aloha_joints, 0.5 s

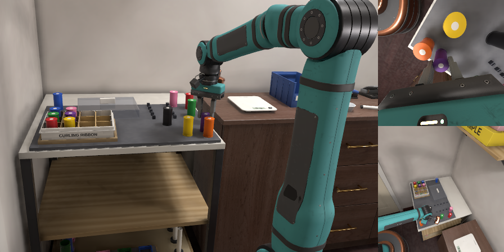R joints 6 -5 114 0 71 46, 591 -56 72, 0 0 -100, 79 61 0, 34. Camera -419 592 481, 81 -47 -35, -48 -88 6
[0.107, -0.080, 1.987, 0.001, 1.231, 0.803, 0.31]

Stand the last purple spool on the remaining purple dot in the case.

[0.075, -0.084, 1.911, 0.001, 1.313, 0.835, 0.26]
